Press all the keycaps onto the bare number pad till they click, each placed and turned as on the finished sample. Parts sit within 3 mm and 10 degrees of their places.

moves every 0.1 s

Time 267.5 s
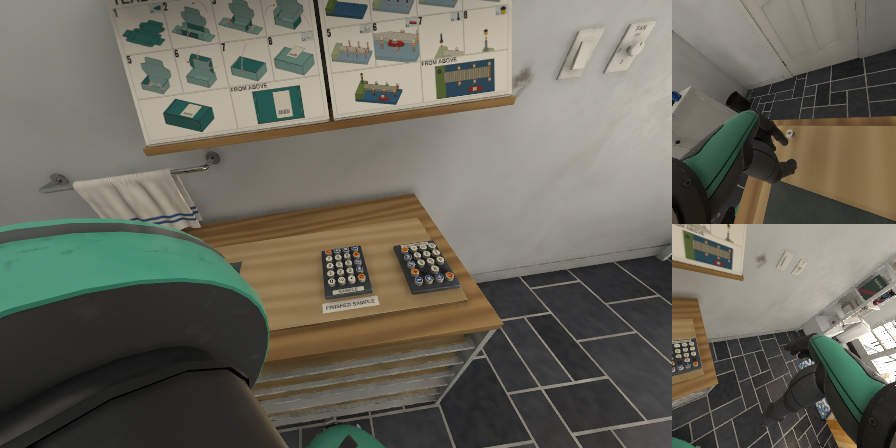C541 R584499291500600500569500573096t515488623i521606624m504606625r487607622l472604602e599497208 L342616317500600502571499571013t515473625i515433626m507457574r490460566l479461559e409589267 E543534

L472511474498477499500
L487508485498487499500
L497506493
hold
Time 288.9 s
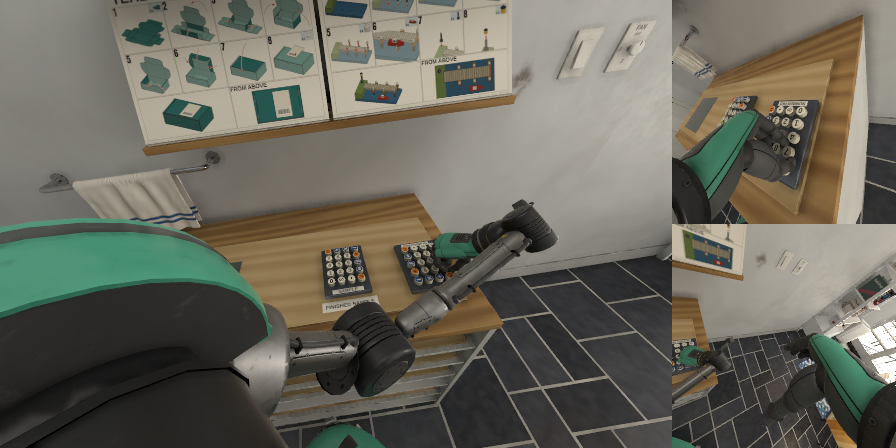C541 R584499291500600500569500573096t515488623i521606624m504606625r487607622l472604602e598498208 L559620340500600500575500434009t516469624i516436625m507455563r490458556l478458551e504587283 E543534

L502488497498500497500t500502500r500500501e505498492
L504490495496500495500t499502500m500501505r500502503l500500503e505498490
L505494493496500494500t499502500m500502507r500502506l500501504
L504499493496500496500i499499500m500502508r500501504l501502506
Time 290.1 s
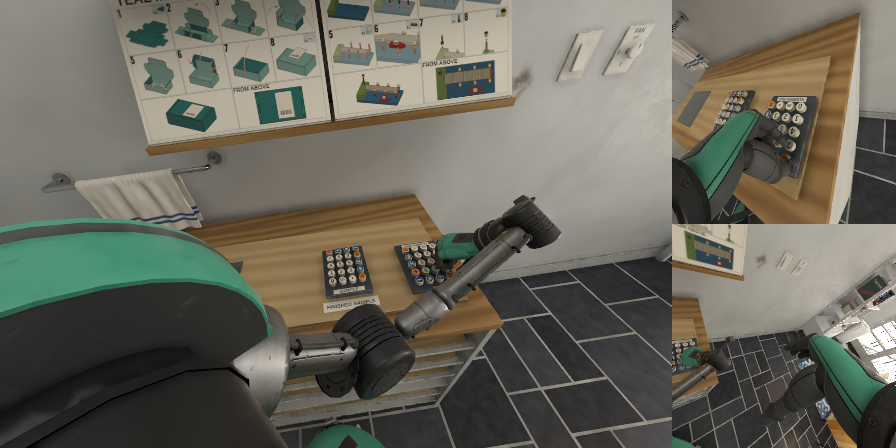C541 R584499291500600500569500573096t515488623i521606624m504606625r487607622l472604602e599498209 L562619339508600497575492435011t515472624i515436624m506457574r490460565l478460559e505588283 E543534

Li500496503
L501512498
L501502499i500495502e504500493
L499496499497502500500i499495502e505500488
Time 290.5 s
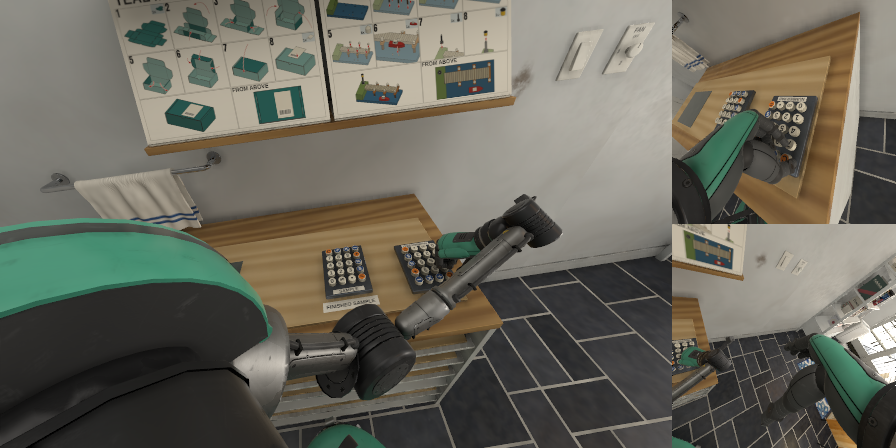C541 R584499291500600500569500573096t515488623i521606624m504606625r487607622l472604602e599498208 L562618338507600496575492434012t515472624i516435626m506457574r490460566l478461560e505588282 E543534

L495494499498504500500i499495501e502503487
L483490497501509501500e490511487
L467485494503516503500i500501499e475523484
L456482493504521504500i500503499
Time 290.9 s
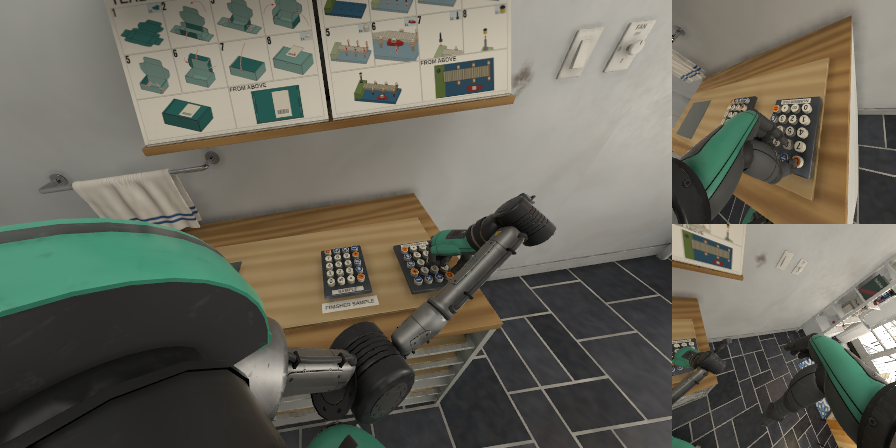C541 R584499291500600500569500573096t515488623i521606624m504606625r487607622l472604602e598497208 L555614337505600496567493426014t515472624i515431626m506456574r490460566l478461560e501592276 E543534

L452483492504523504500
L460487494504520504500e457523498
L474494495503513503500e468514502
L488498497501507502500
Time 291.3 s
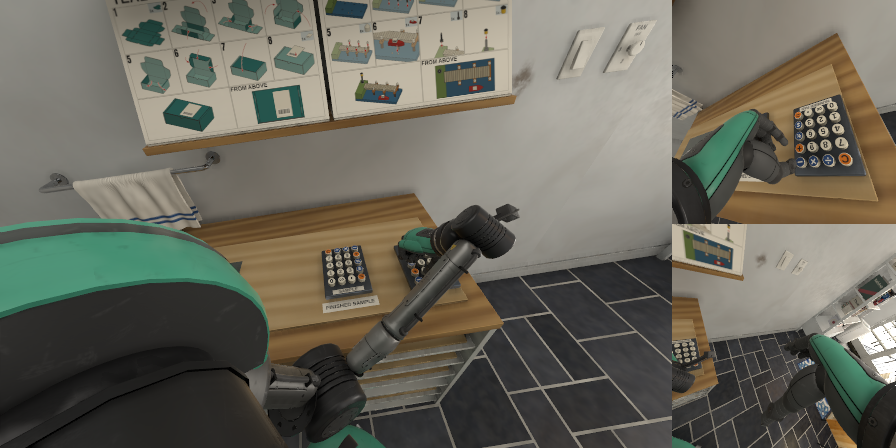C541 R584499291500600500569500573096t515488623i521606624m504606625r487607622l472604602e599498208 L539609335501600500545500411013t515472624i515433626m506456574r490460566l478461560e485602274 E543534

L496500499
L499500500500500500500
hold
L500500500
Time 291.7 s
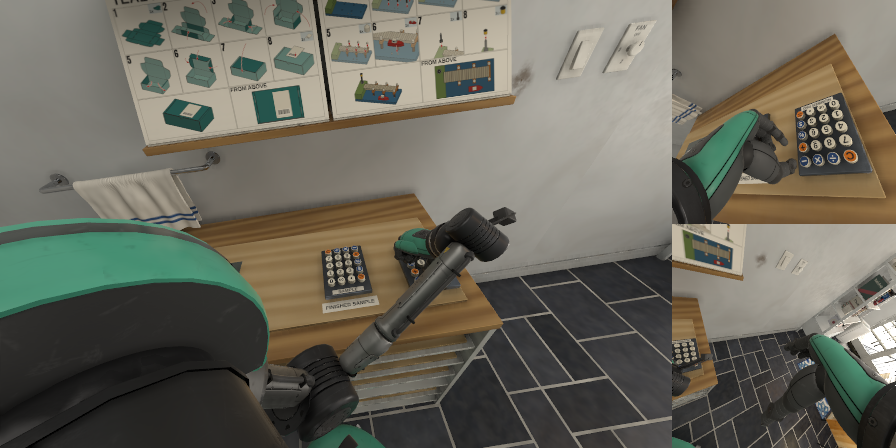C541 R584499291500600500569500573096t515488623i521606624m504606625r487607622l472604602e598498208 L538609335500600501544500410013t515472624i515433626m506456574r490460566l478461560e483602274 E543534

hold
hold
L500498500500502500500t500502500i500498500
L500495500500506500500t500508500i500493500e494501506
L500487500500516500500t500513500i500487500e485502516
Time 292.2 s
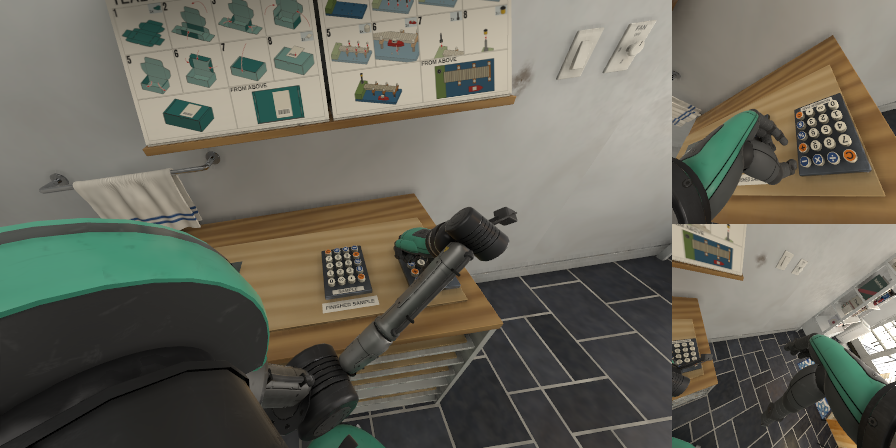C541 R584499291500600500569500573096t515488623i521606624m504606625r487607622l472604602e598498208 L538608335500600501541500409016t515475624i515431626m506456574r490460566l478461560e483602275 E543534

L500479499500527501500t500517500i500484500e480502522
L500470499500538501500t500518500i500482500e479501522
L499464499500544501500t500515500i500486500e481499521
L500461500500547500500i500491499e479494532
